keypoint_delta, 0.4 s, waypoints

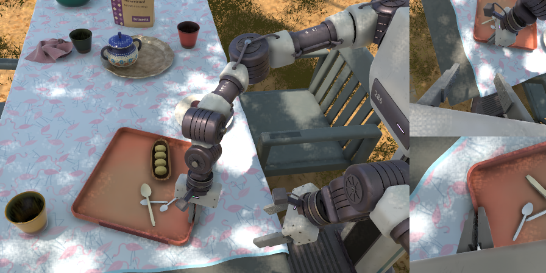R 17 878 495, -7 97 -24, -97 0 26, 5. L 166 704 394, -52 83 20, 36 0 93, 74. Camera 883, 4 73 68, 100 -5 0

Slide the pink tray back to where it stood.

R409500604517500504524501489 L500500500
